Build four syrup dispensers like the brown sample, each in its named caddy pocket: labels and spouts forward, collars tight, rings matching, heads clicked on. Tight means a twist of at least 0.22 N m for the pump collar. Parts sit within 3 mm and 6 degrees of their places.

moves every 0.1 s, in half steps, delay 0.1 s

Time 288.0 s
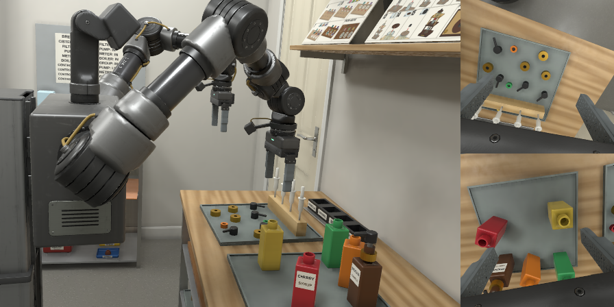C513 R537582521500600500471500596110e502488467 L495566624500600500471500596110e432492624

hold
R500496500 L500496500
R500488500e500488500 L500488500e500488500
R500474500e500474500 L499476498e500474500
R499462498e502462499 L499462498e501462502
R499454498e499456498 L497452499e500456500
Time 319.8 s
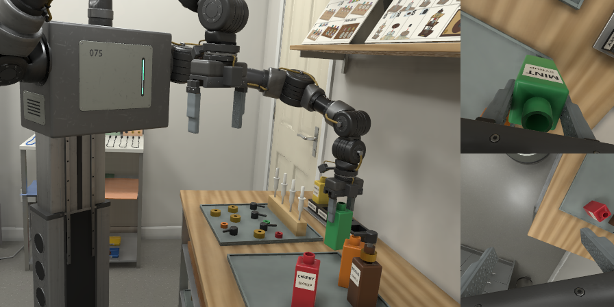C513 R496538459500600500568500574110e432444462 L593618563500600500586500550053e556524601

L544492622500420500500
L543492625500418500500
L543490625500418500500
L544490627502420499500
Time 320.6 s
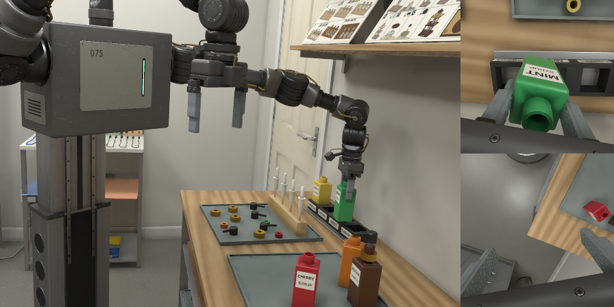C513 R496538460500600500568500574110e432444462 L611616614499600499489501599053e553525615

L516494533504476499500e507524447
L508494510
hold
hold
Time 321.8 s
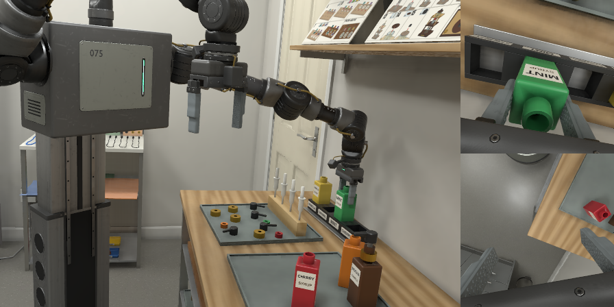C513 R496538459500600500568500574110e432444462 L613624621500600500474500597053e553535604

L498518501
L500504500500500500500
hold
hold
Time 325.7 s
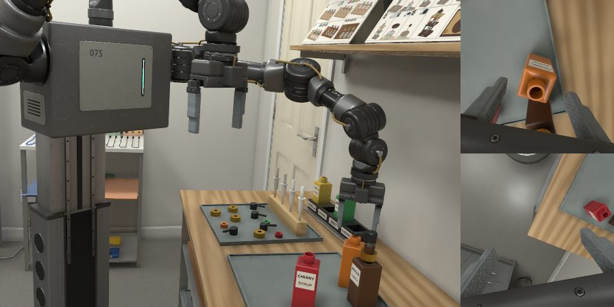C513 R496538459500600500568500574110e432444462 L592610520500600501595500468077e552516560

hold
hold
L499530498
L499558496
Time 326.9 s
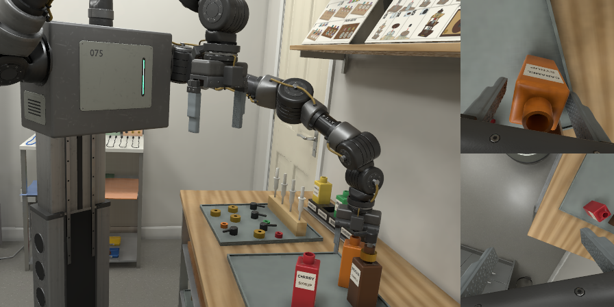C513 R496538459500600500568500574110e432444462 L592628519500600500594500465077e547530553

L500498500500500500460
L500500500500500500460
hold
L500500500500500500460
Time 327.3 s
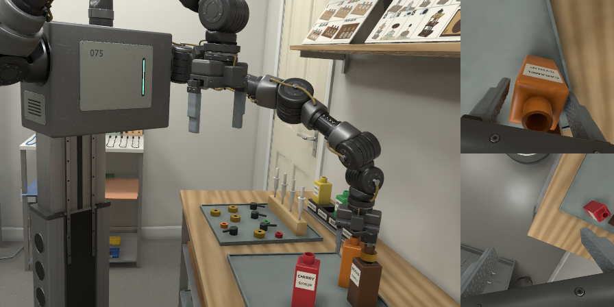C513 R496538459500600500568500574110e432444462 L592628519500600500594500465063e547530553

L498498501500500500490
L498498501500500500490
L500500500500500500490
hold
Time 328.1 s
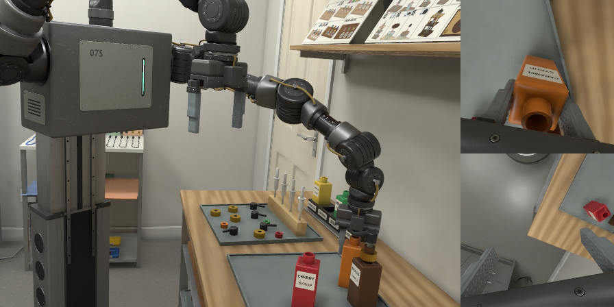C513 R496538459500600500568500574110e432444462 L592628519500600500594500465053e547530553

L498458543500480500500
L499460583497464499500
L493478615498450501500e539470639
L493488634498442501500
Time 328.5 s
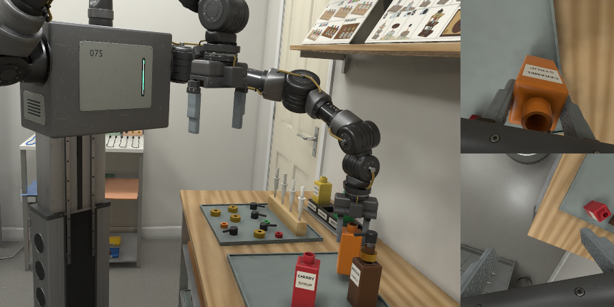C513 R496538459500600500568500574110e432444462 L592622531501600500599499483053e553524567

L494490631501440502500
L493492634501440502500
L492490630501440502500
L493490632500440500500
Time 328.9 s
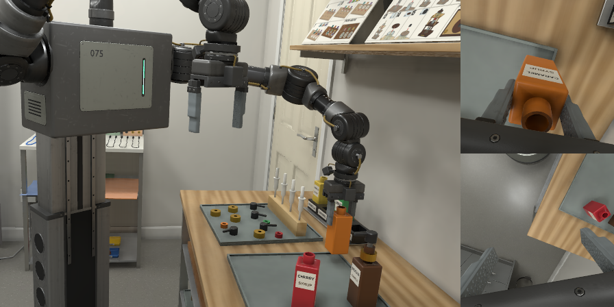C513 R496538459500600500568500574110e432444462 L590620558500600500597500526053e557521596

L494490631500442500500
L495492633500442500500
L494492631501442502500e467488596
L494492631501440502500e462486591
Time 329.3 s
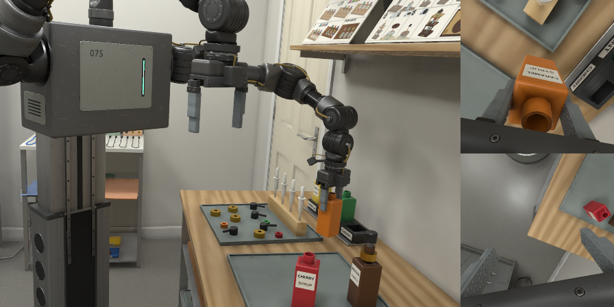C513 R496538459500600500568500574110e432444462 L589618586501600500577499564053e552520621

L493490627500442500500e462488585
L493490632500440500500
L494490631500440500500
L507492631500438500500
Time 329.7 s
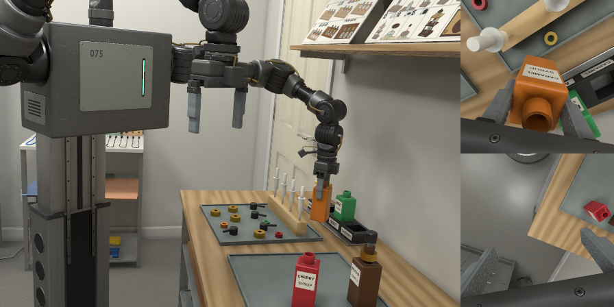C513 R496538459500600500568500574110e432444462 L588616613500600500544500590053e544518639

L523492623500434500500
L550494601500436500500
L572498579502438499500e535512448
L580500553502448499500e552522412
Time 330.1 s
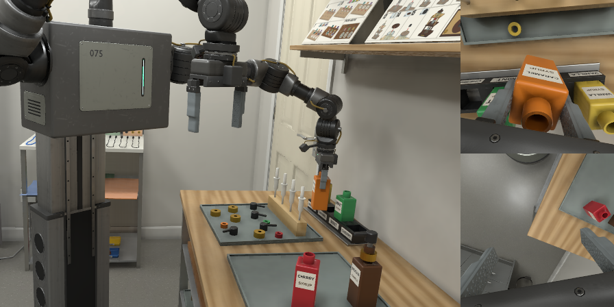C513 R496538460500600500568500574110e432444462 L595615636500600499499501600053e539518646

L574498531502460499500e557536389
L549498513502476499500e539534410
L523496500
hold
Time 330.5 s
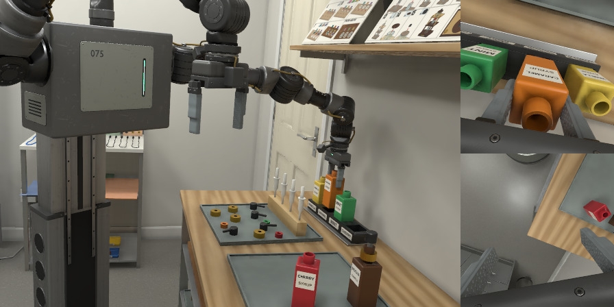C513 R497538459500600500568500574110e432444462 L607615643500600500473500596053e549524627

L498498501
hold
hold
L501512497
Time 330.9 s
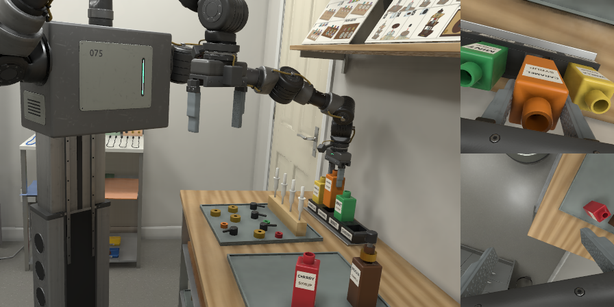C513 R496538460500600500568500574110e432444462 L607614643500600500473500596053e550524625

L499526498
L497540499
L498548501
L500548500
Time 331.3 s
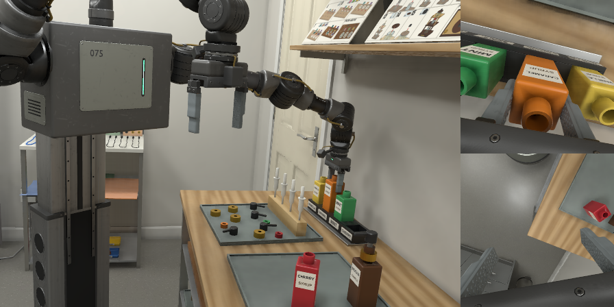C513 R496538459500600500568500574110e432444462 L607621642500600500474500596053e550528623

L500540500
L500524500
hold
hold
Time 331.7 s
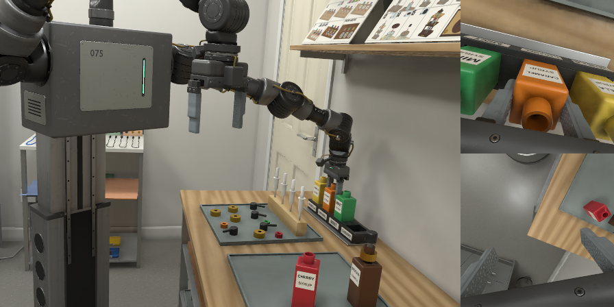C513 R496538459500600500568500574110e432444462 L607627642500600500474500596053e550536619

hold
L500502500500500500514
hold
hold
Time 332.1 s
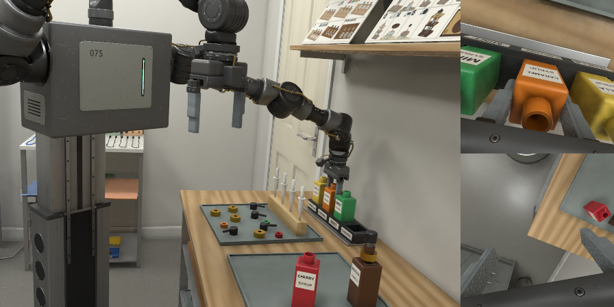C513 R496538459500600500568500574110e432444462 L607628642500600500474500596060e550536619

hold
hold
hold
L500462500e503460522
L499428496500502500500
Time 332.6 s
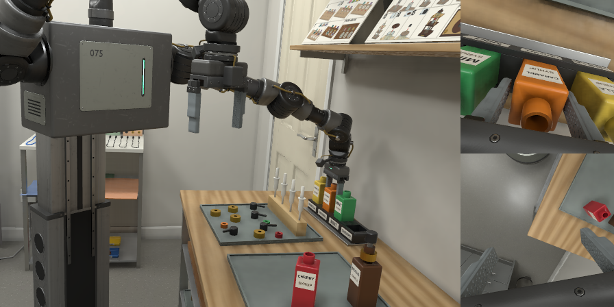C513 R496538459500600500568500574110e432444462 L607628643500600500474500596067e549536619

L491406480500508500500
L481410456501518502510
L471432421499530503500
L462464390499542504500
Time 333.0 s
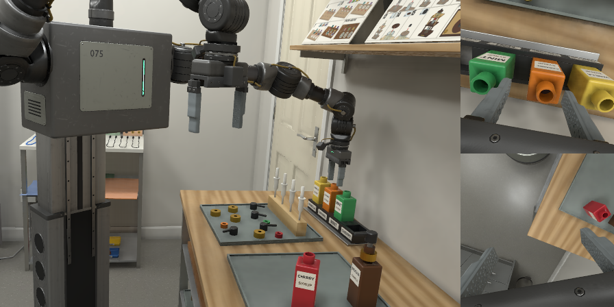C513 R496538459500600500568500574110e432444462 L605610636500600500482500598067e548520630

L457488375500548506500
L457498369500550506500e506486485
L456504371499550504500e512488475
L454504372499550504500
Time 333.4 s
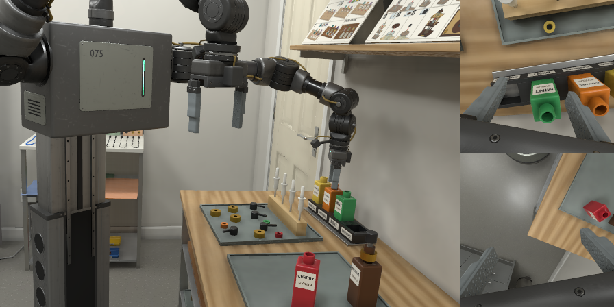C513 R496538459500600500568500574110e432444462 L597607611497600501516499599077e547515633

L453502377502548506500
L456502373502548506500
L456504371501550504500
L456504373501548504500
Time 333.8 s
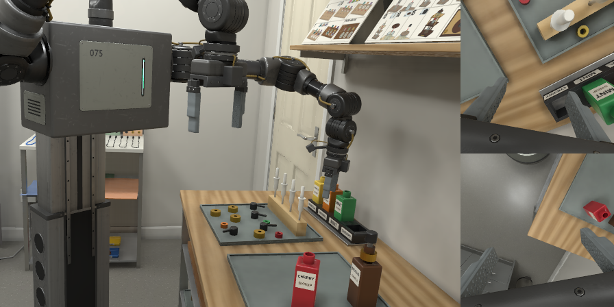C513 R496538459500600500568500574110e432444462 L588608585495600504549499587077e551514623

L457502375501548504500e524494409
L457502375501548504500e521480395
L457502375503550503500e515482385
L457502375503550503500e508494383
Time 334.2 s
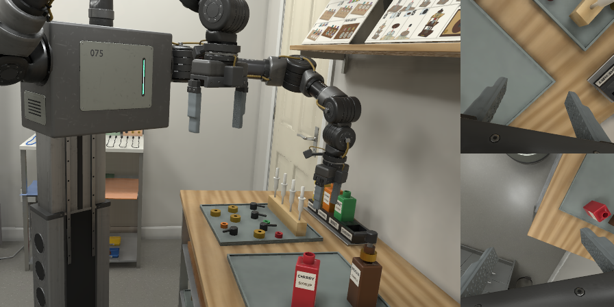C513 R496538459500600500568500574110e432444462 L579609559495600507576500564077e556513604

L457502375503548503500e503500380
L459502376503548503500e493498375
L459502376503548501500
L457502375503548501500
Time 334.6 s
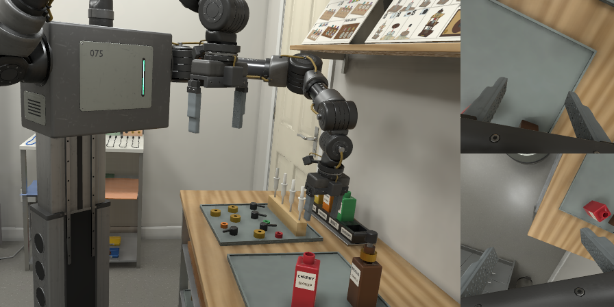C513 R496538459500600500568500574110e432444462 L570609533496599512594500534077e556512579

L457502375504550501500
L459502375504550499500
L459502376504548499500
L460502378504548499500
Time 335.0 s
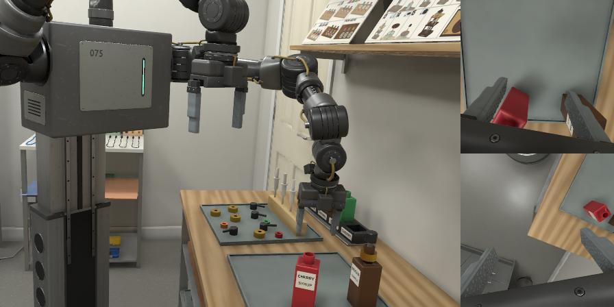C513 R496538459500600500568500574110e432444462 L562610507500599515600500499077e549513552

L467502397504540499500e429504391
Re499500503 L476502424502528499500e442504423
L486498460499516498500
hold
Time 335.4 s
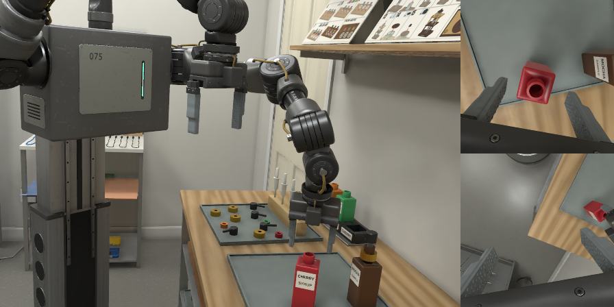C513 R496538459500600500568500574110e431445463 L556610487504598517596500473077e535515529

L501504502
hold
hold
hold
